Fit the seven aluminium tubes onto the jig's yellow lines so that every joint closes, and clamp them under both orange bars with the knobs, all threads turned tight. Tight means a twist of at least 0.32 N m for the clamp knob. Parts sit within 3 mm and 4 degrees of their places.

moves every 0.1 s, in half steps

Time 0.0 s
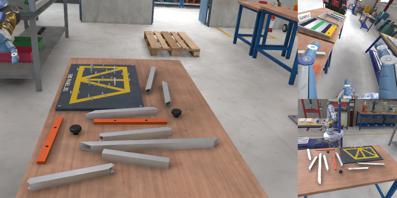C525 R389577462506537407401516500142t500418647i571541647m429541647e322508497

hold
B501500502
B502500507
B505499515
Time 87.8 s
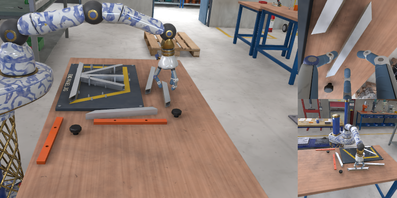C525 R533637584510600501600490503056t500464646i531518647m469518647e448556574

R498538492
R500536496
R502528498
R502518500500502500500
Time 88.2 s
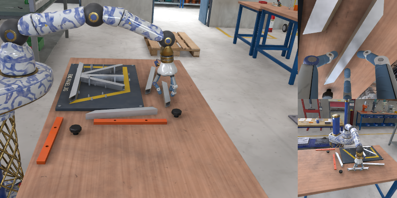C525 R533644583510599500599490502056t500464646i531518647m469518647e449558574

R500510500
hold
hold
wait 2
Rt500517500i488493500m511493500
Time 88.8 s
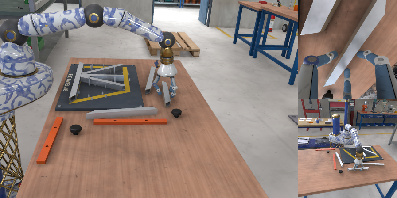C525 R533645583510599500599490502056t500464646i531518647m469518647e449559574

hold
Rt500513500
Rt500508499i494496499m507496499
Rt500511498i492494498m510494498
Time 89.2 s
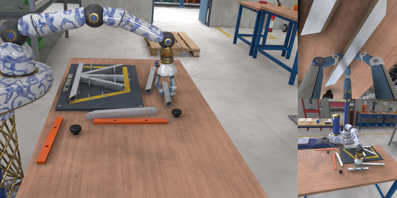C525 R533645583510600500599490502036t500477648i523514648m477514648e449559574

Rt500515496i489491497m513491496
Rt500517495i486489495m516489494
Rt500519492i484486492m517486491
Rt500520490i484484491m517484491
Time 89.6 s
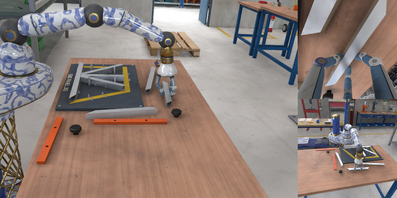C525 R533645583510600500599490502033t500479649i522514648m479515648e449559574

hold
hold
hold
R500480502
R500458502
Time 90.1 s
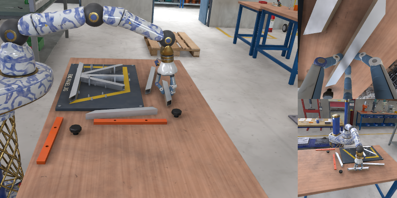C525 R533643583510600500600490502032t500479648i522514648m479514648e449558574

R498440502
R492432504500502500500
R477436519500510500500
R460450536500518500500
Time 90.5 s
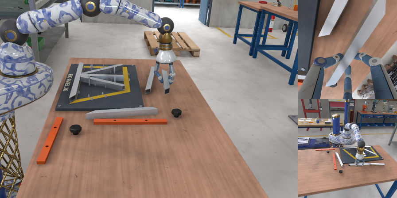C525 R530629586510599500599490497032t500479648i522514648m479514648e446549576

R442470553500528500500
R429490563500534502500
R425498567500534502500
R423498569500536502500
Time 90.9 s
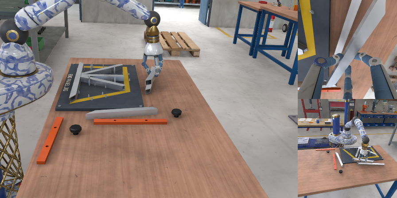C525 R514626600510599497595489472032t500479648i522514648m479514648e436533584

R423498569500536502500
R423500569502536500500
R423500569502536500500
R423498569500536502500
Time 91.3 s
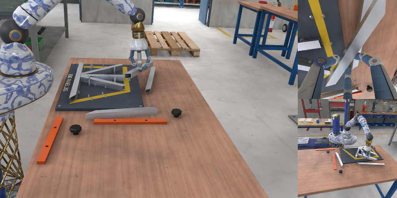C525 R497626616510599495584489446032t500479648i522514648m479514648e425525595

R425498569500536502500
R425500569500534502500
R425498567500534502500e459486534
R423500567500536502500e459488532
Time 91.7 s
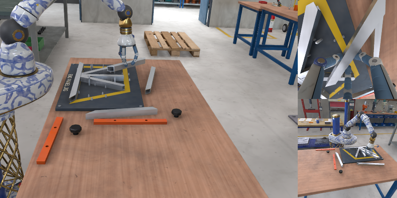C525 R483626630508599493569490428032t500479648i522514648m479514648e415521604

R425498567500536502500
R423498569500536502500
R423500569500536500500
R425500569502536500500
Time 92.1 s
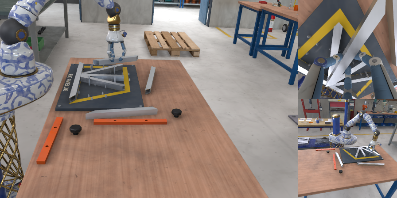C525 R466626645506599491546490412032t500479648i522514648m479514648e406519612

R425498569502536502500
R425500567500534502500
R433502561500532502500
R440504553500528502500
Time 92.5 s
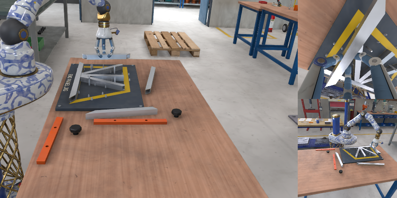C525 R448627661503600491519490402032t500479648i522514648m479514648e397520620

R460516536500520500500
R475528523502512500500
R488526511
R496518504
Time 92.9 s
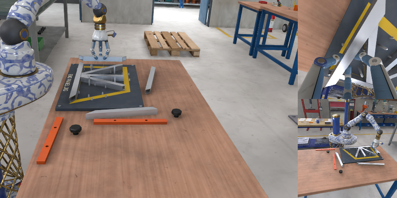C525 R443632666502600491512491401032t500479648i522514648m479514648e394523624

R500510500500500500500
hold
hold
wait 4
R500500502500502500500
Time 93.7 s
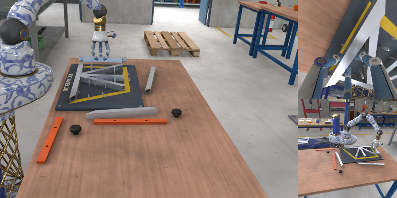C525 R443633666502600491511491401032t500479648i522514648m479514648e395524624

R502504504502504498500
R502506506
R502508504500502500500
R502510502500502500500
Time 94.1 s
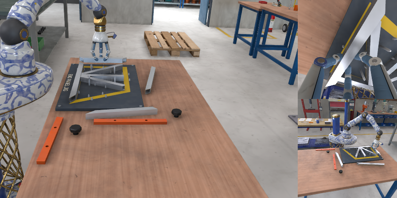C525 R444634667502600491509491401032t500479648i522514648m479514648e395525625

R502510500
R500510498
R498510496
R498510496
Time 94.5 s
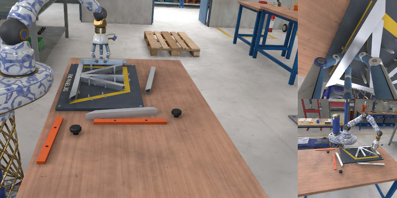C525 R444637667502600491509491401032t500479648i522514648m479514648e395526626

R500510498
R500510498
R500510500
R500510500
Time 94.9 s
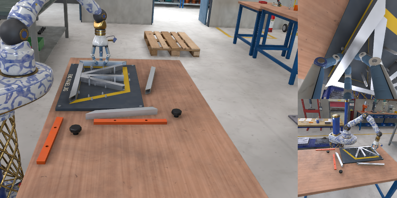C525 R444639666502600492509491401032t500479648i522514648m479514648e396527627

R500508500
R500508500
R500508500
hold
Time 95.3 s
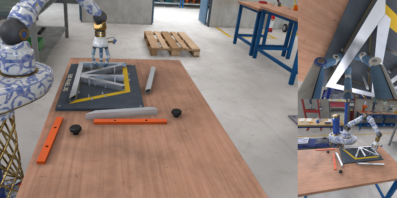C525 R444641667502600491509491401032t500479648i522514648m479514648e396528628

hold
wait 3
Rt500485499i512507500m489506500
Rt500485498m488507500
Rt500486497i512507499m488507499
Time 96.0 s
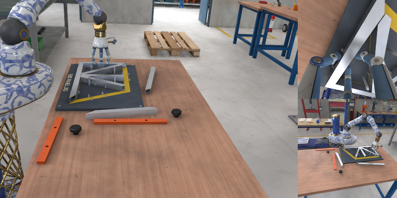C525 R444641666502600492509491401048t500469647i528517648m473517648e396528627

Rt500493499m491505499
Rt500502501i500500499m498500500
Rt500505502i498498500m501498500
Rt500506501m503497500
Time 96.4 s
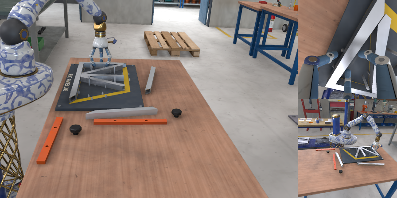C525 R444641667502600492509491401058t500466647i533519647m467520647e396528628

hold
hold
hold
R500478498t500496500i499499500
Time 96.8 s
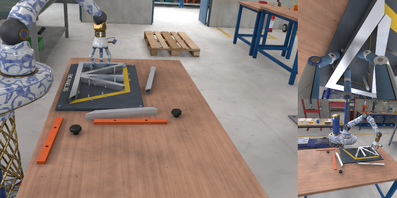C525 R444641667502600492509491401053t500469647i531518647m469518647e396528628

R500454498500498500500t500495500
R502440498500492500500
R510440496500482502500
R524460489500458504500i501500500
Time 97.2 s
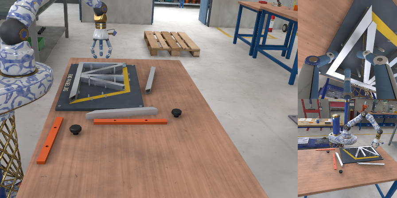C525 R445628666503600492520492402055t500464647i531517647m469518647e394522623

R535486482500438506500
R539500480498428506500e543500476
R539500478500424506500
R541500478500426506500
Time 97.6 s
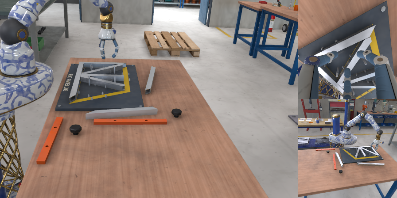C525 R454628661502600493569494428056t500464647i531517647m469518647e403521617

R541500478500426504500
R541500480500424504500
R539498480500424506500
R539500478500424506500
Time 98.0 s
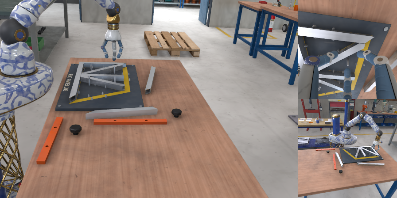C525 R463628656501600494598498478056t500464647i531517647m469518647e411523612

R541500478502426504500
R541498480502426504500
R539500478500424504500
R541500478500424502500
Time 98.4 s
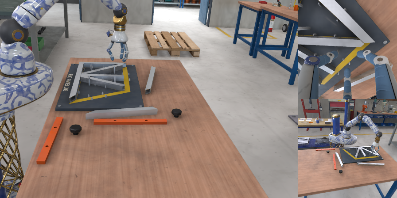C525 R472628651501600495594501535056t500464647i531517647m469518647e418525607

R541500478502426502500
R541500478502424502500
R539500480500424502500
R539498480500426502500
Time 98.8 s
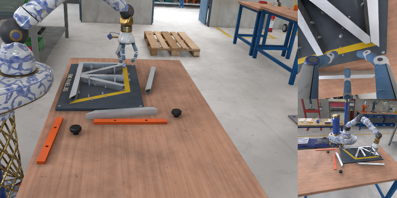C525 R481628647501600497558502581056t500464647i531517647m469518647e425528601

R541500478502426502500
R541500478502424502500
R539500478500424500500
R539500480500426500500
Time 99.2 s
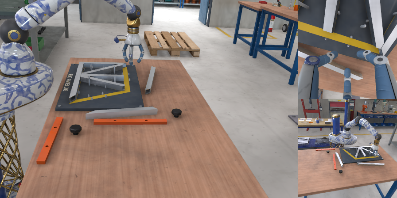C525 R490628642501600498504502600056t500464647i531517647m469518647e432532595

R541500480502424500500
R541500480502424500500
R541500478500424500500
R539500478500424500500e527532475
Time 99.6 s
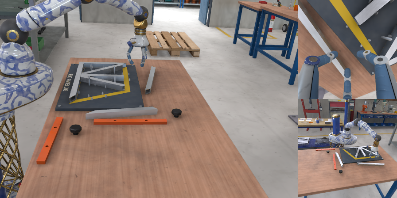C525 R499628637501600499448501585056t500464647i531517647m469518647e437538590

R539500480502424498500
R541500480502426498500
R539500480500426498500
R537504480500430498500
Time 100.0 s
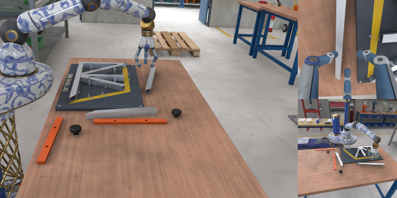C525 R508628632501600500410501544056t500464647i531517647m469518647e442545586

R533508483500438498500
R527518487500450498500
R520528491500464498500
R510526496502480498500
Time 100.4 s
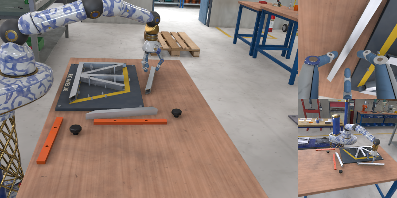C525 R513633630501600501401501511056t500464647i531517647m469518647e446552585

R504520498
R502510498500498500500
R500502500
hold
hold
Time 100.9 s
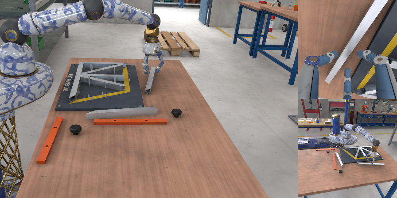C525 R513635630501600501400501509056t500464647i531517647m469518647e446554585

hold
R498516498
R496534496
R496540496498500500500
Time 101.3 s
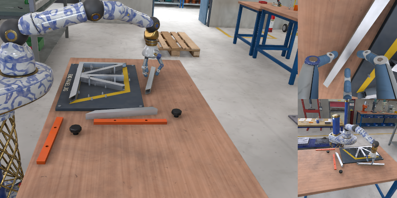C525 R513639629502600501400501509056t500464647i531517647m469518647e447555584

R498536498
R500528500
R500520500
R500510500
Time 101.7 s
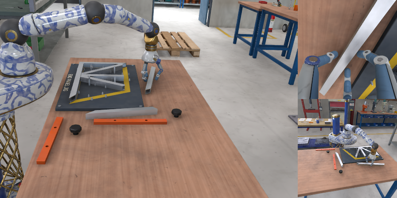C525 R512645629501600500400501509056t500464647i531517647m469518647e447558585

hold
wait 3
Rt500517500i488494500m511493500
hold
Rm509494499
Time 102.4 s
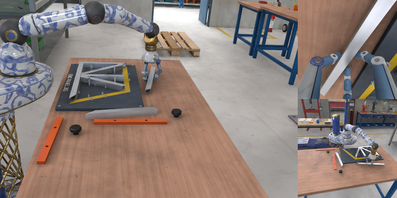C525 R513645629502600500400502509037t500476648i524514647m476514648e447558585

Rt500508498i494496499m505497499
Rt500511496i492494497m508495497
Rt500514494i489491495m510492496
Rt500517493i487489494m513490495
Rt500519491i485486492m514488493
Rt500521490i484484491m515486492
Rt500522488i484483490m516484491
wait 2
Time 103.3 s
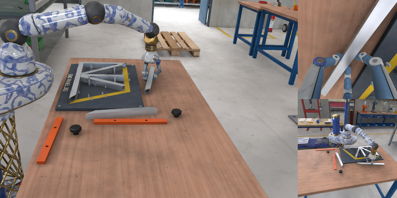C525 R513645629502600500400502509032t500479647i521514647m479513647e447558585

R500478500
R500454500
R498436500500502500500
R496428500500506500500
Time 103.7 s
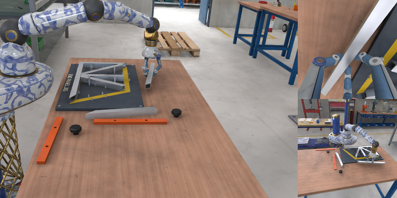C525 R512637629502600500400502510032t500478647i521513647m479513647e446554585

R492436500500520500500
R488448499500536500500
R484472501500546500500
R482490501500552500500
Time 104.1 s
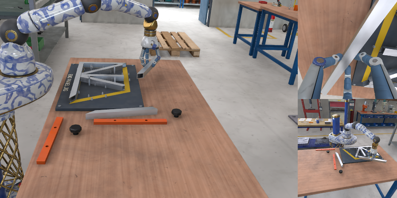C525 R511626629502600500404502529032t500478647i521513647m479513647e443546584

R480498501500554502500
R480498499500554502500e494484496
R482498501500554500500
R482498499500554500500
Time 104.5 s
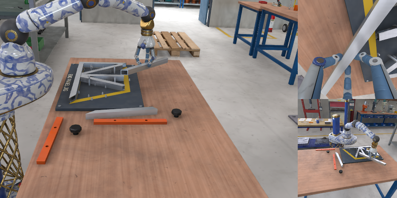C525 R506626629502600499424502565032t500478647i521513647m479513647e441541584

R480498499500552502500
R480498501500552502500
R480498501500554500500
R480496501500554500500
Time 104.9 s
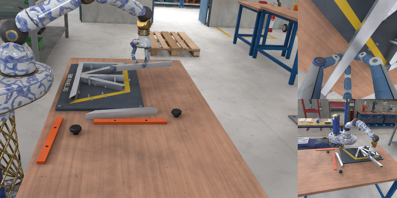C525 R502627629501600499462502592032t500478647i521513647m479513647e438537585

R482496499500554500500
R482498499500554500500
R480498501500554500500
R480498501500554502500
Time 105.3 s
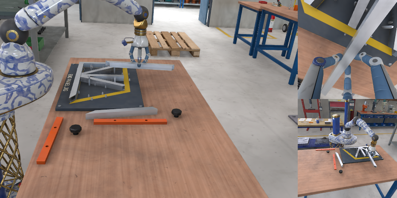C525 R497626629501600498503502600032t500478647i521513647m479513647e435533587

R482498501500554502500
R482498499498554500500
R480496501498554500500
R480496501500554500500
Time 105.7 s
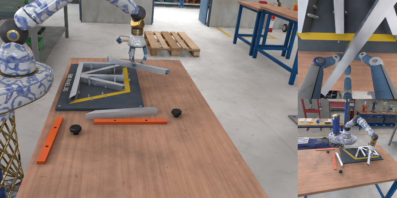C525 R494626629500600498539502592032t500478647i521513647m479513647e432530589

R482498499500554500500
R482498499500554500500
R480498501500554500500
R480498501500552500500
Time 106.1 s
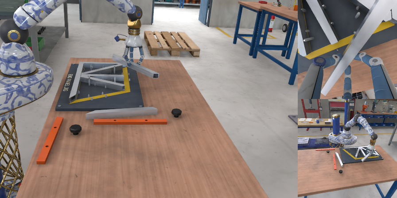C525 R490626630499600498573502568032t500478647i521513647m479513647e428526592

R482498499500552500500
R482498501500554500500
R482498501500550502500e488490503
R484500499500542502500
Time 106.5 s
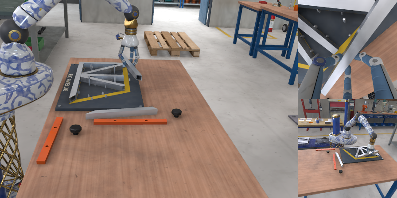C525 R485626630499600499596502529032t500478647i521513647m479513647e425524593

R490514498500532500500
R492526500498522500500
R494526500498512500500
R498520500
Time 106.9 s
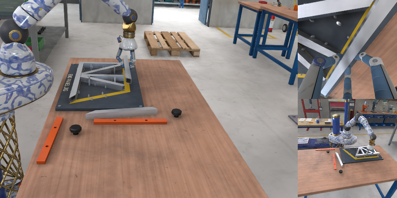C525 R483631630498600499599502512032t500478647i521513647m479513647e425525595

hold
R500500500
hold
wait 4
R500500500
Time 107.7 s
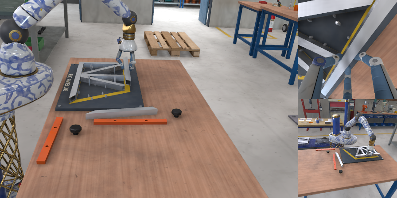C525 R483633630499600499599502511032t500478647i521513647m479513647e425525596

R500504502498502498500
R502508502
R500510502498500498500
R498510500
